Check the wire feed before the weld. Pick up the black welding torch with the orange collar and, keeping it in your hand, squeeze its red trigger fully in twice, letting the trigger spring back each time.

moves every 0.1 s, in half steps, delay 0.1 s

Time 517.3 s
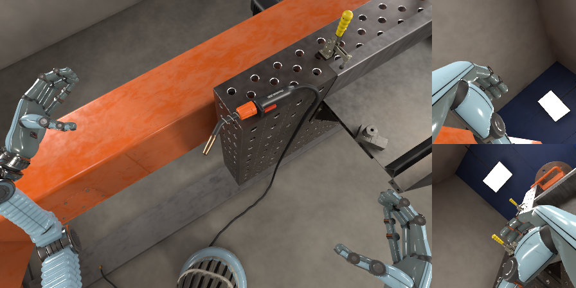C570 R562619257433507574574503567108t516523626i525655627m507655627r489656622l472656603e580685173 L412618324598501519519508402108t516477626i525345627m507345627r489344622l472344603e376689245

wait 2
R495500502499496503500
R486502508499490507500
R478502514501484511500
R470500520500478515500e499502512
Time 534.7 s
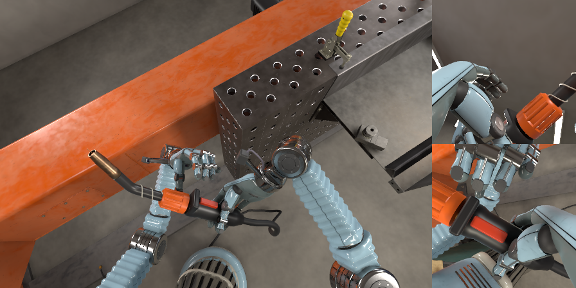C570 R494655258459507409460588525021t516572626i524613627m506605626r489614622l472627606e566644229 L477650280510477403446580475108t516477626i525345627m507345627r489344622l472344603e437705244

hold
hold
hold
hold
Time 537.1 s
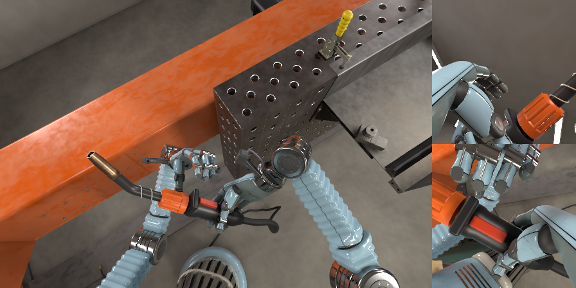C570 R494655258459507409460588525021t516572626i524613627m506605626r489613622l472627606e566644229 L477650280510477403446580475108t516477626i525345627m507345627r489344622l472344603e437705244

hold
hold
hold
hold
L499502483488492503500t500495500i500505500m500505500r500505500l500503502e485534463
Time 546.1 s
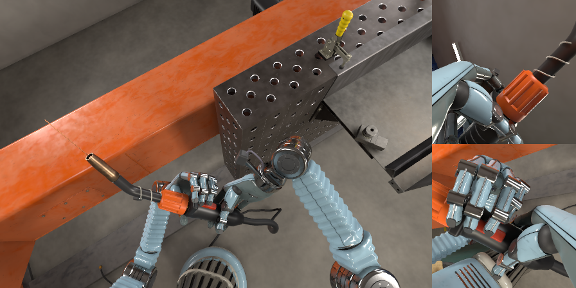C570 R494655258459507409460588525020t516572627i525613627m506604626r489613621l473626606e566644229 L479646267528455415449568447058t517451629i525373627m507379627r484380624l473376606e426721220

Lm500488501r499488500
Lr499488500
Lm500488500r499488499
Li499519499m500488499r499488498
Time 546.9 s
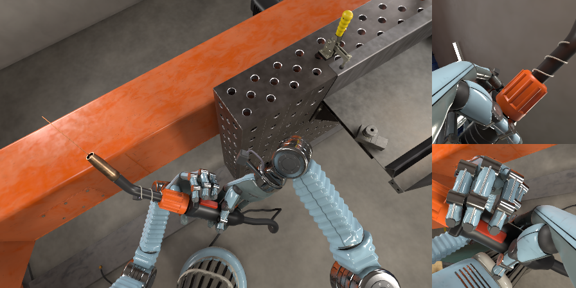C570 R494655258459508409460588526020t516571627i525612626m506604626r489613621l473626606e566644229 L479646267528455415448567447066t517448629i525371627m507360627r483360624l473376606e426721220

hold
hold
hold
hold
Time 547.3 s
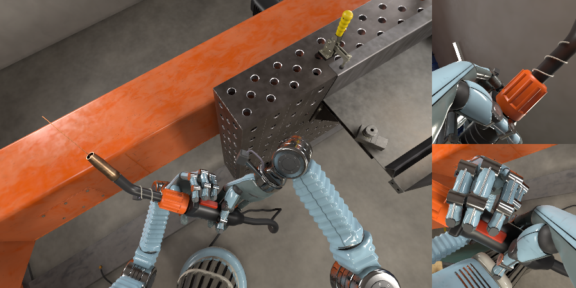C570 R494655258459508409460588526020t516571627i525612626m506604626r489613621l473626606e566644229 L479646267528455415448567447065t517448629i525371627m507361628r483362624l473376606e426721220

hold
hold
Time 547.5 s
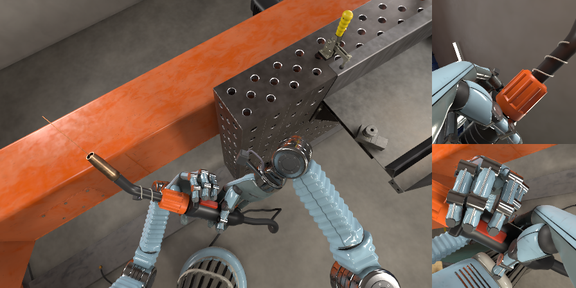C570 R494655258459508409460588526020t516571627i525612626m506604626r489613621l473626606e566644229 L479646267528455415448567447065t517448629i525371627m507361628r483362624l473376606e426721220

hold
hold
hold
hold
hold
hold
hold
hold
hold
hold
hold
hold
hold
hold
hold
hold
hold
hold
hold
hold
hold
hold
hold
hold
hold
hold
Rt502512497i498482497m500499500r500497500
hold
hold
hold
hold
hold
hold
hold
hold
hold
hold
hold
hold
hold
hold
hold
hold
hold
hold
hold
hold
hold
hold
hold
hold
hold
hold
hold
hold
hold
hold
hold
hold
hold
hold
hold
Rr500497499l500497500
hold
hold
hold
hold
hold
hold
hold
hold
hold
hold
hold
hold
hold
hold
Rl501496500
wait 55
Ri499481497m500498500l502496501
done
